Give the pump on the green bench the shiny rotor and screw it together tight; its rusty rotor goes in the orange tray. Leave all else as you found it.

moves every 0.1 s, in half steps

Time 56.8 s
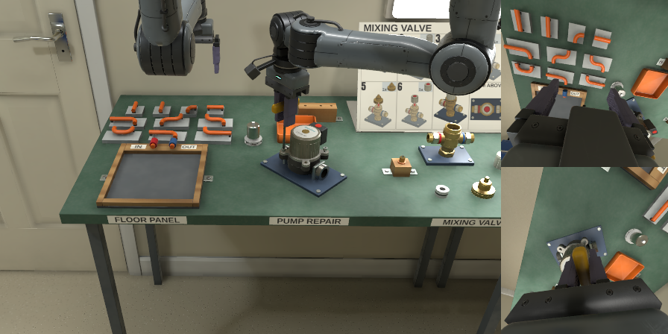C535 R520642500499600500431500573021e591583449 L465633554500600500600500498094e462583463

R500500500500392500500
R500500500501392498500
R500500500500392500500
R502500501500392500500
R500500500502392501500
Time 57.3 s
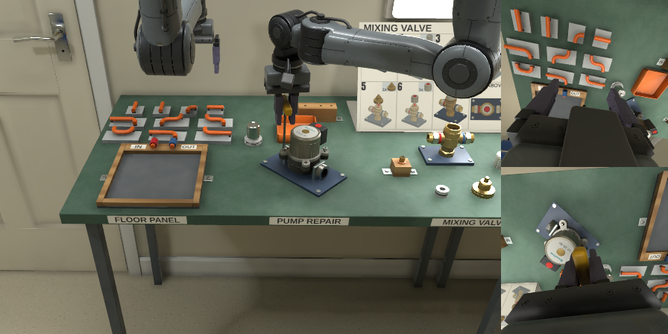C535 R520642500500600499402500478021e592583445 L465633554500600500600500498094e462583463

R500500500500390500500
R499500502501390498500
R500500500500392500500
R500500500502392501500
R500500500502392501500
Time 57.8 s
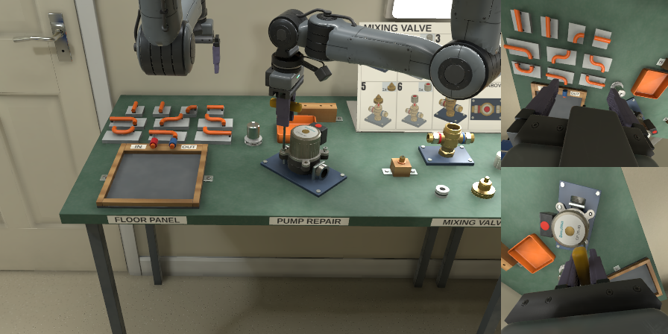C535 R520642500500600500470500405021e591583444 L465633554500600500600500498094e462583463

R499500502500392500500
R499500502500392500500
R499500502500390500500
R500500500500390500500
R500500500502390501500
